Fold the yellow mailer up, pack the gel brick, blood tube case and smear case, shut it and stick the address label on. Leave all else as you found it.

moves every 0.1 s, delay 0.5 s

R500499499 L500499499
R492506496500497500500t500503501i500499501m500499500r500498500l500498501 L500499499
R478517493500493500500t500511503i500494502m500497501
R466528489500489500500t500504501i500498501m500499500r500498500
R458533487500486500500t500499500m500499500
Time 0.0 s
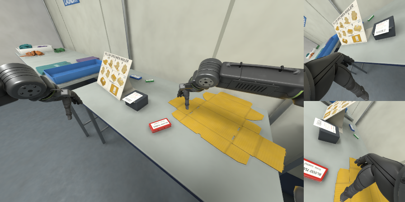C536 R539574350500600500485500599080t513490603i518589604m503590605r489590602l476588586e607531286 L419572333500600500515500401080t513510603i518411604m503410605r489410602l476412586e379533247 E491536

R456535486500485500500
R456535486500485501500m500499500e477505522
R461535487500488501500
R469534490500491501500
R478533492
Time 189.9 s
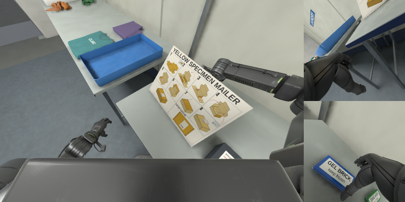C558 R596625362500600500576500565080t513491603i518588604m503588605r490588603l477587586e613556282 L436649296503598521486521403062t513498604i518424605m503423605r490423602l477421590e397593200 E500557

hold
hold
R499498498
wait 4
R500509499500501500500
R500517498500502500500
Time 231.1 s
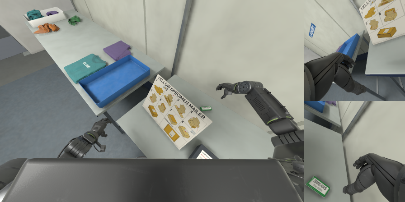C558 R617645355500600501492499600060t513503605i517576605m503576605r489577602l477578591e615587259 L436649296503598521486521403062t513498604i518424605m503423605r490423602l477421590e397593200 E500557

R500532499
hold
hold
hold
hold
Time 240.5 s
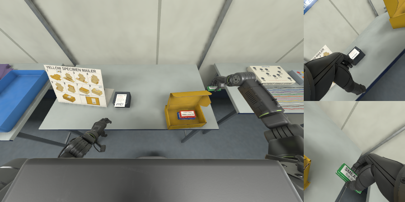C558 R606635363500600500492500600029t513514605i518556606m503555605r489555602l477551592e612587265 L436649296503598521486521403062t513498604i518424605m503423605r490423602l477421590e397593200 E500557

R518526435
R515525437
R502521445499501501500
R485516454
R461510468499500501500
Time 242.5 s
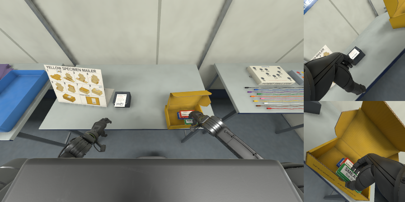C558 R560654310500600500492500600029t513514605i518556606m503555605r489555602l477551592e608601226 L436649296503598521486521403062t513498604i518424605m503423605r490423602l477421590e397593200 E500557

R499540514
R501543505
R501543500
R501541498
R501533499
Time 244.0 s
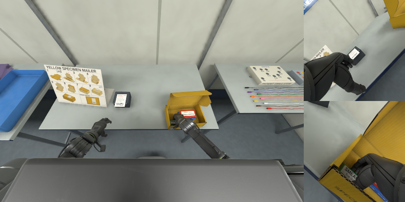C558 R543680319499600500491500600029t513514605i518556606m503555605r489555602l477551592e586618235 L436649296503598521486521403062t513498604i518424605m503423605r490423602l477421590e397593200 E500557

Rt500496500i500507500m500507500r500507500l500507500
Rt500496500i500510500m500510500r500511500l499515500
Rt500499500l500513500
Rt500502500l500509500
Ri500501500l500504500
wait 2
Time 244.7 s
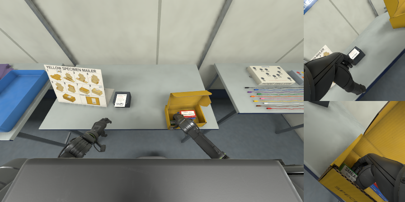C558 R543680319499600500491500600037t513510605i518560606m503560606r490559602l477555592e586618235 L436649296503598521486521403062t513498604i518424605m503423605r490423602l477421590e397593200 E500557

hold
R501500500
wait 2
R501492500 L508490518495501495500t500495500i500506500m500505500r500506500l500503501
R501481500 L515481536489503490500
R501466500 L521473552485504487500t500495500i500505500m500505500r500506500l500505501
R500454500 L522471557483505485500m500501500l500504501
R502448496 L522470558484506485500t500490500i500505500m500503500l500503500
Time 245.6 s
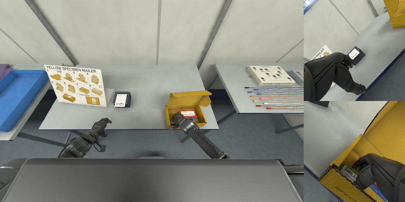C558 R543680319499600500491500600044t513511605i518568606m503568605r489568602l477570592e586618235 L436649296503598521486521403062t513498604i518424605m503423605r490423602l477421590e397593200 E500557

R504447488e521488497 L523471557486507484500t500498500i500502500m500501500
R510453475 L524474558490509483500t500491499i500505500m500503500
R514461465501499500500t499498500i500502500m500502500r500502500l500502500 L525477559494511482500t500503500i500498500m500501500
R514474465502494500500 L526480560497513480500
R512484472505488501500 L525481558499513481500m500499500
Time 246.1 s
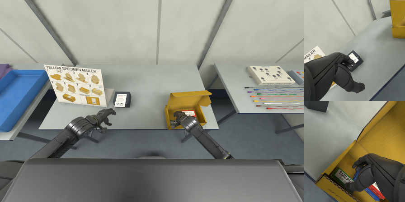C558 R544670319500600500491500600044t513511605i518568606m503568605r489568602l477570592e588616234 L443642311517598505484508402051t513492604i518430605m503428605r490429602l477427592e389595221 E500557

R510491479506484501500 L519486542500509486500
R509494483508482502500 L511491524500505492500
R509495484508482502500
R507495484508482502500
R505496488505487502500 L500499499
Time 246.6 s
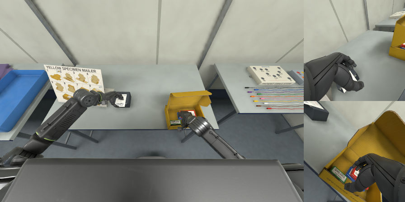C558 R548654310500600502489498599047t513509605i518569606m503569605r489570602l477572592e598610229 L453633334539591489471501404046t513489605i518431605m503431605r490430602l477428591e391598249 E500557

R503498493
hold
hold
hold
hold
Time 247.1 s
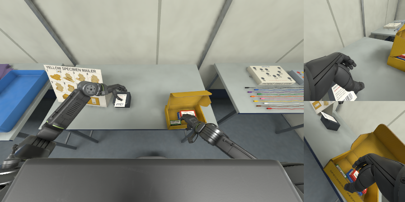C558 R551651303496599512465487593048t512509605i518570606m503570605r489570602l477572592e611598223 L456630342547587486465503406048t513491605i518430605m503430605r490430602l477428591e396600259 E500557

hold
hold
R499499498 L500499499
hold
R499499498501500500500
R500500499
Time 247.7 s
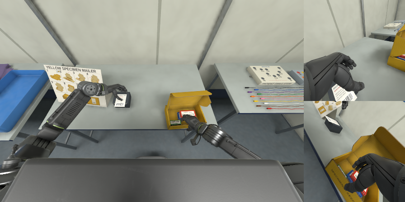C558 R551651302494599513462486591048t512509605i518570606m503570605r489570602l477572592e614594223 L456630342547587486465503406048t513491605i518430605m503430605r490430602l477428591e396600259 E500557

hold
hold
hold
B500498501
B500490502
B500478504
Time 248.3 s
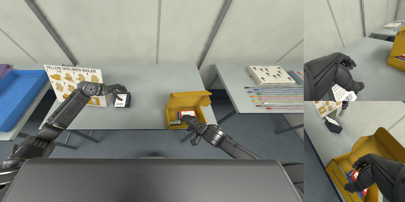C558 R551651302494599513462486591048t512509605i518570606m503570605r489570602l477572592e613594222 L456630342547587486465503406048t513491605i518430605m503430605r490430602l477428591e396600259 E500557

B500466507
B501456509
B501447510
L502499499 B501440511
B501436513
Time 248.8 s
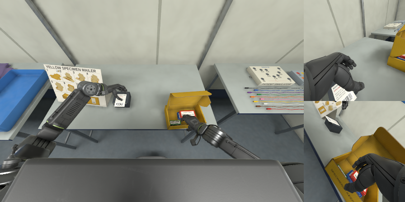C558 R552651302495599513462486591048t512509605i518570606m503570605r489570602l477572592e614594222 L457630342547587486465504406048t513491605i518430605m503430605r490430602l477428591e397600259 E500557

B501435514
B501436513
B500438512
B500443511
B501450510
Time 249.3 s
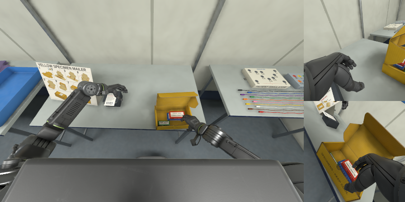C558 R551651302494599513462486591048t512509605i518570606m503570605r489570602l477572592e610594222 L457630342547587486465503406048t513491605i518430605m503430605r490430602l477428591e393600260 E500557

B501460508
B500470506
B500482504
hold
hold
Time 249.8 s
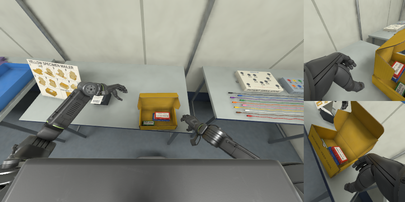C558 R551651302494599513462485591048t512509605i518570606m503570605r489570602l477572592e610594222 L456630342546587486465503406048t513491605i518430605m503430605r490430602l477428591e393600260 E500557

hold
hold
hold
R516501508504498507500 L494499480
R526499517507497513500 L484500462
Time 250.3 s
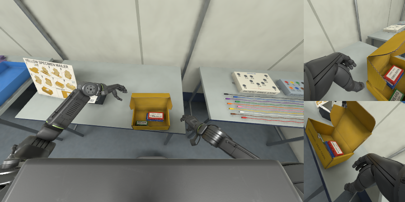C558 R550651302494599513462485591048t512509605i518570606m503570605r489570602l477572592e612594222 L456630342546587486465503406048t513491605i518430605m503430605r490430602l477428591e395600259 E500557

R523492530505497517500 L476501445
R511483540499498518500 L473501439
R495475550492500516500 L473501438
R485470556486501515500 L475501443
R478466559483501514500 L485501461
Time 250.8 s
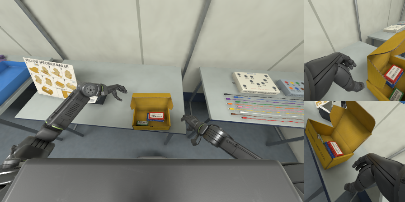C558 R552651303491599515461483591048t512509605i518570606m503570605r489570602l477572592e613593222 L455630340547587486466504406048t513491605i518430605m503430605r490430602l477428591e395600258 E500557

R475464559482500513500 L497501485
R473463559482500514500 L510500514
R473465555483499513500 L521500536
R479473540488499510500 L528499550
L531499556
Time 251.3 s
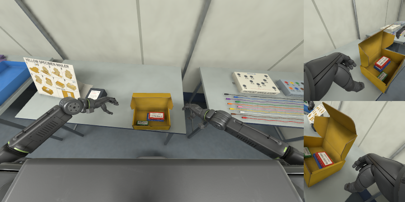C558 R553644321469595508465480591048t512509605i518570606m503570605r489570602l477572592e621585239 L445630318547587487466504406048t513491605i518430605m503430605r490430602l477428591e382588238 E500557

R495493507498500503500 L532498557
L531498553
L523498538
hold
R500499499
